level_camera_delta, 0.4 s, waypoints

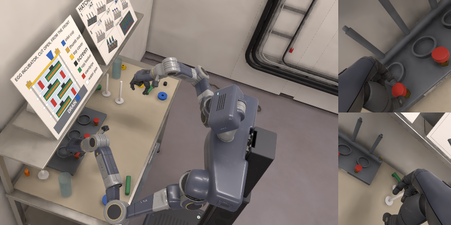R 62 1228 1196, -5 100 1, -94 -5 34, 25, tips 15 19 125, 15 75 125, 6 43 74, -10 40 66, -21 39 59. L -195 1422 927, -6 100 2, 91 6 -42, 11, tips 16 -28 124, 15 -65 125, 7 -43 64, -10 -41 57, -22 -41 52. Base. Camera 2344, 13 75 65, 99 -17 0

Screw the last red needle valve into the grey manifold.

R500500500500500500501t500500500i500500500m500500499r500500500l500500499 L500501500500527500489t502466485i506532485m500499499r499497498l500500500 B500500500
